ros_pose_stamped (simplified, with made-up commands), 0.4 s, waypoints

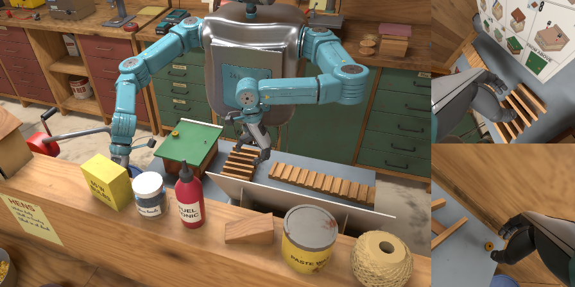R 706 -209 67, -1 1 -100, 100 0 -1, 39, tips 15 20 124, 24 73 125, 6 74 125. L 465 110 116, -1 -46 -89, -3 -89 46, 49, tips 15 -15 124, 24 -78 125, 6 -79 125. Base. Camera 1220 353 835, -69 -32 -64, -37 93 -6
right_pose: {position: {x: 0.7065, y: -0.2093, z: 0.0673}, orientation: {x: -0.708, y: -0.706, z: 0.002, w: 0.007}}
right_gripper: {position: 0.0386}
right_thumb: {thumb_x: 0.0152, thumb_y: 0.0200, thumb_z: 0.1242}
right_index: {index_x: 0.0236, index_y: 0.0734, index_z: 0.1250}
right_middle: {middle_x: 0.0060, middle_y: 0.0738, middle_z: 0.1254}
left_pose: {position: {x: 0.4645, y: 0.1102, z: 0.1164}, orientation: {x: 0.972, y: -0.016, z: -0.002, w: 0.234}}
left_gripper: {position: 0.0487}
left_thumb: {thumb_x: 0.0150, thumb_y: -0.0149, thumb_z: 0.1244}
left_index: {index_x: 0.0239, index_y: -0.0785, index_z: 0.1255}
left_middle: {middle_x: 0.0064, middle_y: -0.0788, middle_z: 0.1250}
base: {forward: 0.0000, left: 0.0000, turn_left: 0.000}

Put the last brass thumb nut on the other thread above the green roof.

right_pose: {position: {x: 0.7113, y: -0.2064, z: 0.0448}, orientation: {x: -0.715, y: -0.699, z: -0.001, w: 0.001}}
right_gripper: {position: 0.0388}
right_thumb: {thumb_x: 0.0153, thumb_y: 0.0197, thumb_z: 0.1242}
left_pose: {position: {x: 0.4639, y: 0.1124, z: 0.1154}, orientation: {x: 0.972, y: -0.015, z: -0.002, w: 0.234}}
left_thumb: {thumb_x: 0.0149, thumb_y: -0.0147, thumb_z: 0.1247}
left_index: {index_x: 0.0239, index_y: -0.0784, index_z: 0.1254}
left_middle: {middle_x: 0.0063, middle_y: -0.0789, middle_z: 0.1250}
